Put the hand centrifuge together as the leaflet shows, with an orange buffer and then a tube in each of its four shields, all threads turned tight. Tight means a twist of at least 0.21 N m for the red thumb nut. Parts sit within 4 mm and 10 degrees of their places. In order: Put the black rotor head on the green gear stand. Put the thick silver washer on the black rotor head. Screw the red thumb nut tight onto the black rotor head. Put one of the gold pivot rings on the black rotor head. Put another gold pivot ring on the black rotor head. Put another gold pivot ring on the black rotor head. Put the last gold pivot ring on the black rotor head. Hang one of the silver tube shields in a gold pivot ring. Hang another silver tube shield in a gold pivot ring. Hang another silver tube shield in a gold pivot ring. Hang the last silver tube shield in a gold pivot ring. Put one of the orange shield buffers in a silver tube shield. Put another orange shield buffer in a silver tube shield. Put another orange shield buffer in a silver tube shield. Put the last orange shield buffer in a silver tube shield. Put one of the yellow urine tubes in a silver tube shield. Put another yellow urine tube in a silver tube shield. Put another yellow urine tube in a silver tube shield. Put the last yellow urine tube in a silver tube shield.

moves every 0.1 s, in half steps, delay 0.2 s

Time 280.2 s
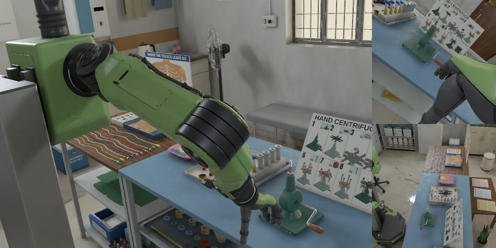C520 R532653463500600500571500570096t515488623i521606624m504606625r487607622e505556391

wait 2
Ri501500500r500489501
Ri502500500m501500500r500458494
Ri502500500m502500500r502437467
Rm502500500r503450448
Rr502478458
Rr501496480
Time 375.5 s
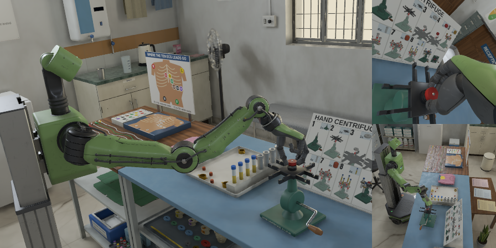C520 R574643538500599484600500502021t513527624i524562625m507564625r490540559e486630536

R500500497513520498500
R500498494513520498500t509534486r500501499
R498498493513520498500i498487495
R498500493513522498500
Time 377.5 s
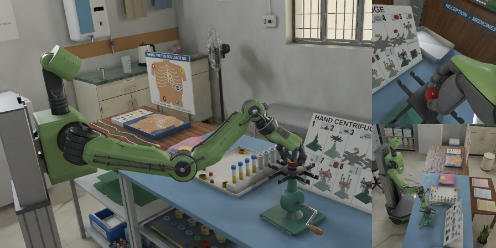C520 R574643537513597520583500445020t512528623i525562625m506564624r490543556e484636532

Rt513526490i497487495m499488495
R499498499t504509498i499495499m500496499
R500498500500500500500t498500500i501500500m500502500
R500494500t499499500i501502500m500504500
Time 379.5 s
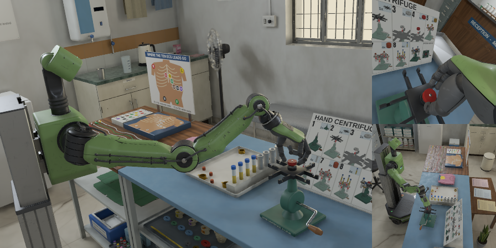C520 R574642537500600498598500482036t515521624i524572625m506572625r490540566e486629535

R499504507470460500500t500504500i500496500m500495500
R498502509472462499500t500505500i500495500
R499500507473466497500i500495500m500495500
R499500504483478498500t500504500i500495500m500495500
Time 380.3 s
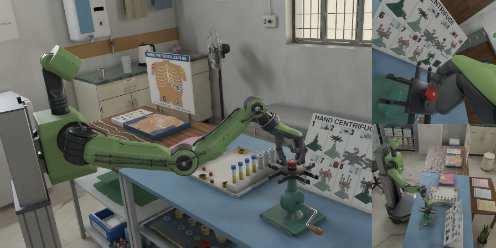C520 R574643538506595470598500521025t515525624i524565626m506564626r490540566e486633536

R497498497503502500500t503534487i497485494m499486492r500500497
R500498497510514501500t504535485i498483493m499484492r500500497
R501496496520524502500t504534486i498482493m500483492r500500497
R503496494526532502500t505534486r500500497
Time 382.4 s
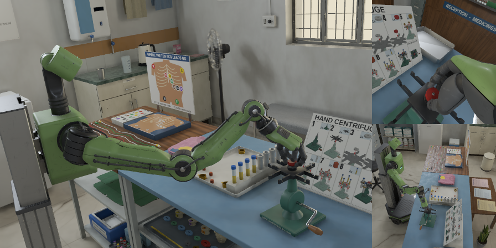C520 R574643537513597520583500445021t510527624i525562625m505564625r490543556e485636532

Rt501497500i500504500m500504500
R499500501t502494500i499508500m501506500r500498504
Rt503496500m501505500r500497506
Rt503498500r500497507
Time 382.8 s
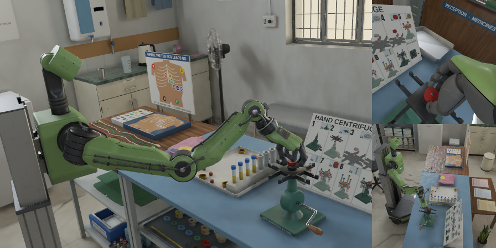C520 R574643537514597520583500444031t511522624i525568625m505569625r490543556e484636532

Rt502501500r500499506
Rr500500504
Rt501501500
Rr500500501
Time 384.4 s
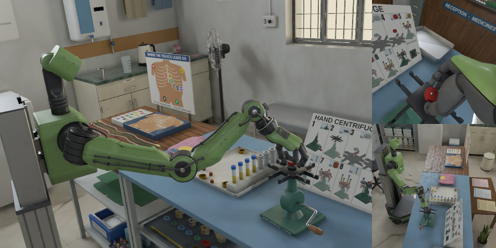C520 R574642537513597520583500444036t515521624i524572625m506572625r490540566e485636532

R500464500
R500478500500498500500
hold
hold
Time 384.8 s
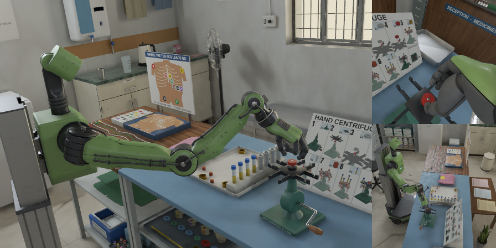C520 R574635537513597521585500447036t515521624i524572625m506572625r490540566e486631532

hold
R500500503t500496501i499505501m500497498
Rt500486502i497516502m499483487
Rt500475501i494526500m500474469
Rt500472498i493526497m501477460
Rt501480497m501489468
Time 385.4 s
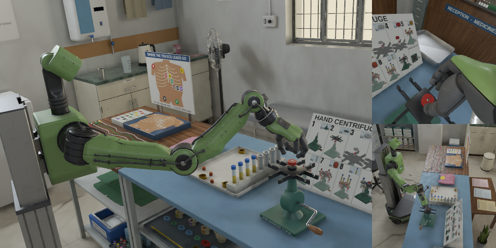C520 R574635537513597521585500447045t514512626i522584627m505560617r490540566e486631533

Ri497508498m501497483
hold
Rm500501495
R499498504499498499500t500504501i500496501
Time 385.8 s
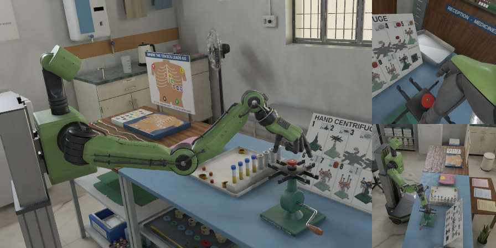C520 R574635537513597521585500447072t515488623i516606624m506543578r490540566e486631533

R493496526493488496500t500512501i500489501
R484496556487476494500t500513501i500488501
R466506588480462495500t500513500i500491499
R447520606474454498500t500512500i500490499
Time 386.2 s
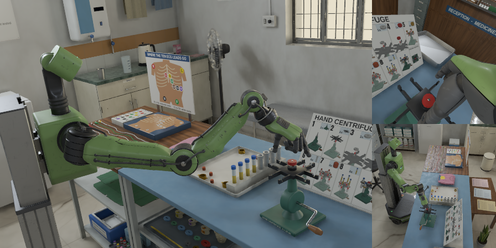C520 R573635540514597518588497452059t515496624i515596626m506544574r490540566e485633535

R433536612476450503500t500513500i500489500
R425542610478452504500t500512500i500487500
R420546606480452504500t500509500m500500499r500500499
R417548606482452502500t499500500i500498500m500499500r499500500
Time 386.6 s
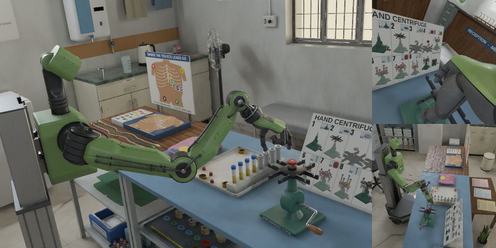C520 R562640560511599506598490483037t515512624i515582625m506544574r490540566e481646544

R416548605485452502500t500502500i500499500r500500501
R414548603489450501500t501509499i501489499m500500499r500500499
R413552599490452499500t500502500i500499500m500501500r501500500
R413560593492454500500m500500501
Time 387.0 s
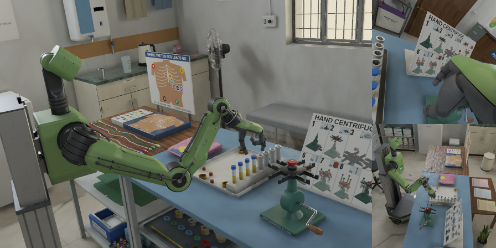C520 R545649580510599497598491518028t515517624i515576625m506543574r490540566e473660554

R423576579493460505500m500500501r500500501
R441588562493470510500
R461582540495482512500
R480562522496490510500
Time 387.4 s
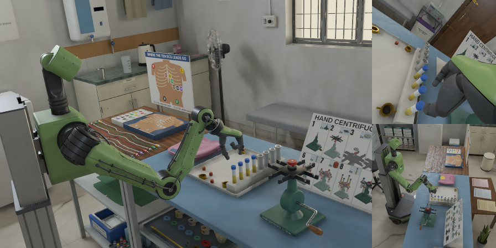C520 R528663597510599494588494547027t515518624i516576625m506543574r490540566e460672563

R492534509
R496514504
hold
hold
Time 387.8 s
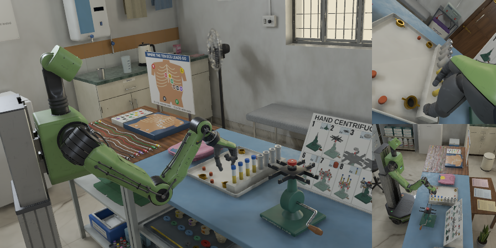C520 R524674601505600492585500553027t515518624i515576625m506544574r490540566e456675564

R495518506500498500500
R489538509500496500500
R490560508499496501500
R496564502
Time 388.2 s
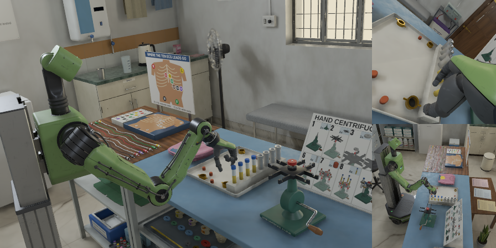C520 R524675601505600493585499553027t515518624i515576625m506544574r490540566e455676564

R500560500500500500500
R500546500t500506500i500496500
R500534500
R499528499t500506500i500496500
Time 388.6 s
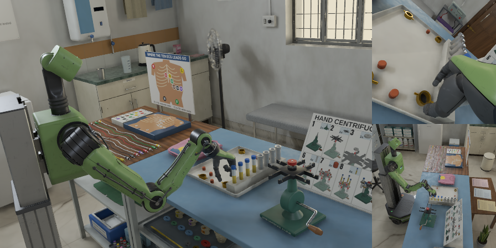C520 R523688602505600493584500555027t515518624i515576625m506544574r490540566e449682562

R500518500t500505500i499496500
R500508500t500504500i499496500
Rt500504500i500495500
Rt500501500i500498500
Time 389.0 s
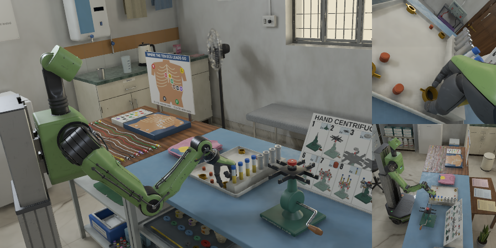C520 R522693602505600493584500555018t515524625i515571625m506543574r490540566e447683561

Rt500506499i501494499m500500499r500500499
Rt501510497i502490497m500500497r500500497
R500500500499498499500t501511497i502488497
R499500501496490496500t501512497i501488497m500500497r500500497
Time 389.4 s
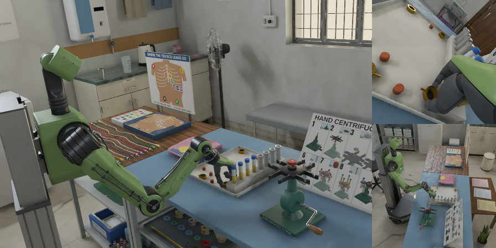C520 R523693602505600493584500555016t515526625i515570626m506543573r490540566e447683561

R497500503488480492500m500500497r500500497
R496500504482466487500m500500497r500500497
R496500504478458480500m500500497r500500497
R494502503478454474500
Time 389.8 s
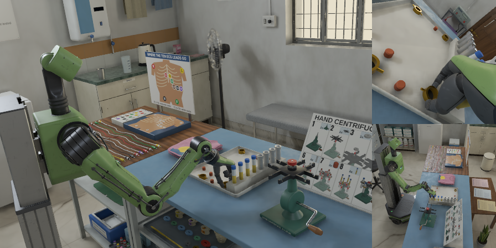C520 R522693602512598487576500566015t515527624i515569625m506544569r490540561e446684561

R493502502479458473500t501509498i501492498m500500498r500500498
R494502500485470481500t500503500i500497500m500500501r500500501
R497500500491484489500t500499500i500501500
R500502500495492493500t500498500i500502500
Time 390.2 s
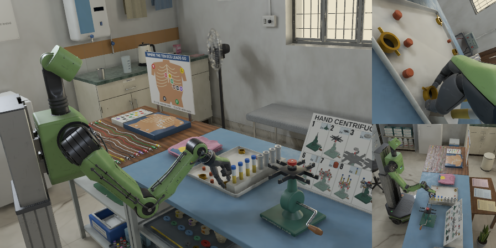C520 R522693602533592479554500584015t515526624i515569625m506544567r490540559e442686562

R500502500498494496500t500503500i500498500m500500507r500500506
R500500500498496496500t501508498i501493499m500500505r500500505
Rt501512497i501489498m500501500r500501500
R499500501499498499500t501513497i502488497m500500497r500500497
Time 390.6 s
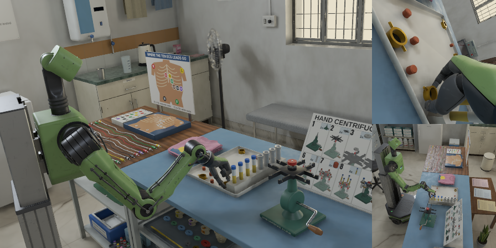C520 R522694602537590478550500586016t515526625i515570625m506543573r490540565e440687561

Rm500500497r500500497
Ri501488497m500500497r500500497
Rm500500497
Rm500500497r500500497
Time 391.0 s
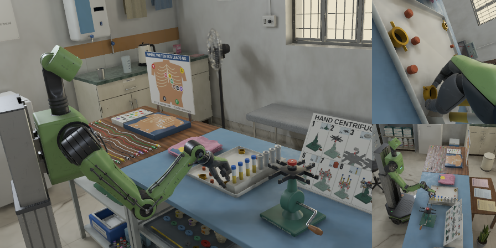C520 R522694602538590478549500587014t515527624i516569625m506543569r490540561e440687561

R500498500
R500494500m500500497r500501498
R500470500
R500442500
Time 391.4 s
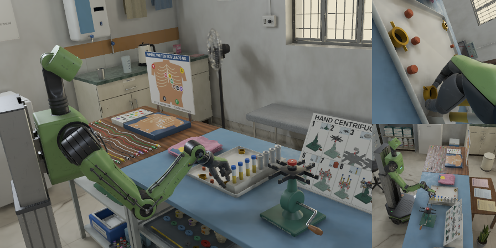C520 R522693602538590478549500587015t515527624i515569625m506544565r490541558e440687561

R500410500m500501498r500501499
R503390500
R517380491499502499500
R533382479497506497500t500512497m500501500r500501499
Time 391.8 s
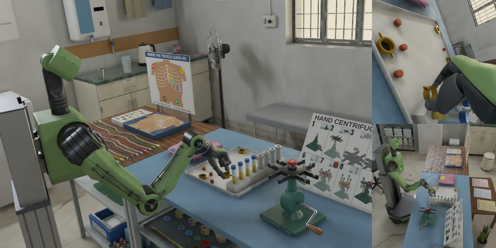C520 R522677602538590478549500587015t515527624i515569625m506544563r490542557e448681565

R555396458493514496500
R575410438491518498500
R587428425490522499500
R594438418490524502500
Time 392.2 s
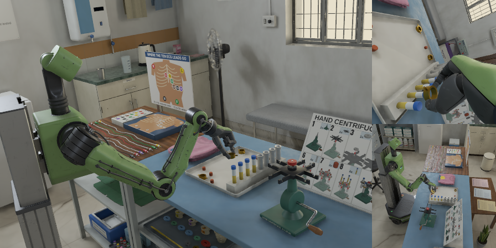C520 R530657596539588473555502584015t515527624i515569625m506545563r490543556e460671566

R593446412492526503500
R592448408494526500500
R589450405497524500500
R587450401499524499500
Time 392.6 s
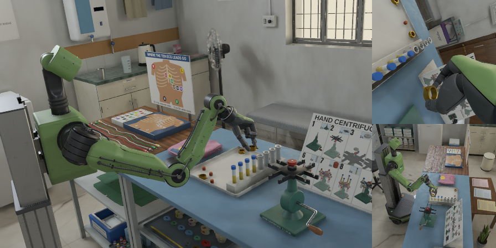C520 R551644577530587460570508571015t515527624i515569625m506545563r490543556e477651556

R584452398501524499500
R581456396503524497500
R575466390507524495500
R571480386507524495500
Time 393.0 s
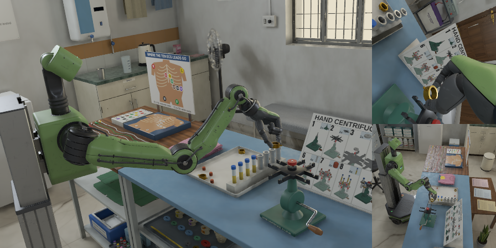C520 R566635559523587456580508559015t515527624i515569625m506545563r490543556e484638549

R564500382507524495500
R554516384508522497500
R538524408507520495500
R524518438505514494500
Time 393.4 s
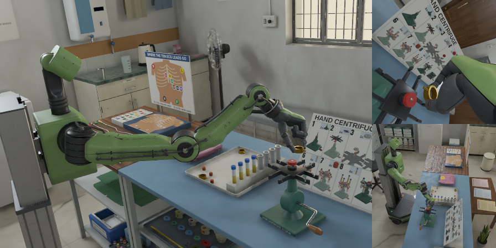C520 R581633532516589458590504544015t514527624i515569625m506545563r490543556e488619537

R513512471
R505502491
R500500500500500500500
hold
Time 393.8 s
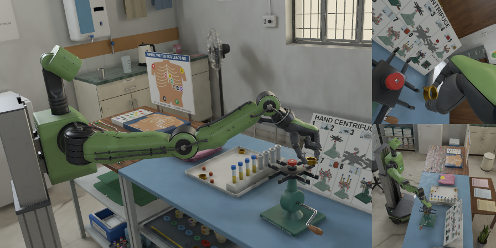C520 R584636524516590460593501538015t514527624i515569625m506545563r490543556e488616533

hold
hold
B500500510
B500500526
R500500506 B500500540
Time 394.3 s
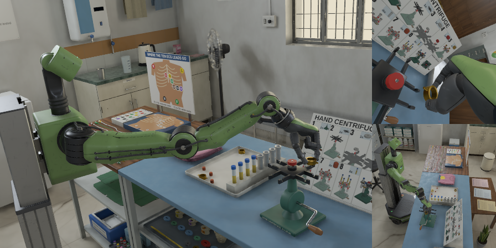C520 R584636524516590460593501538015t514527624i515569625m506545563r490543556e488616533

R500500508 B500500541
B500500528
hold
R500498492
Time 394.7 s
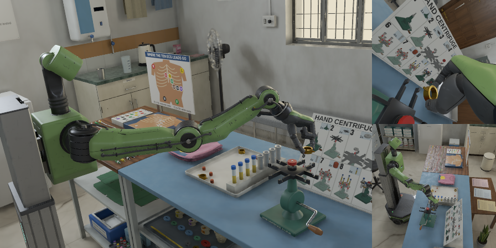C520 R588636547520590462588501547015t514527624i515569625m506545563r490543556e490616544

hold
hold
hold
R500522503500504500500
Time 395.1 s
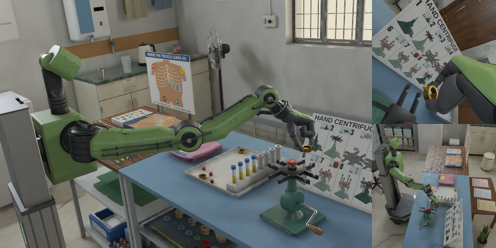C520 R588636547520590462588501548015t514527624i515569625m506545563r490543556e491616546

R500546503500508500500
R501554501501508501500
R501544501501506501500
R499532501500504500500
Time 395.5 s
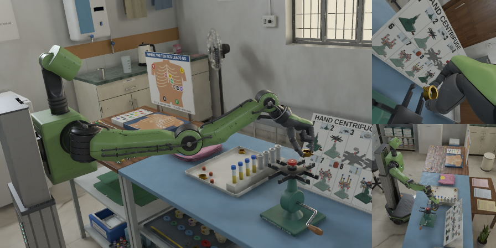C520 R588641548519590461589501545015t514527624i515569625m506545563r490543556e491620546

R499526501500504497500t501509498i502491498
R500520500t500503500i500497500
R500520500500502500500t500499500i500501500
Rt500498500i499502500
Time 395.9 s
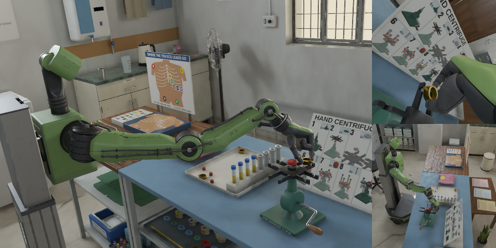C520 R588648548518590461591500542016t514527624i515569625m506545563r490543556e490625546

R499504501t500497500i500503500
Rt500497500i500503500
Rt500496500i500502500m500499502r500499502
Ri501500500m500499505r500499505
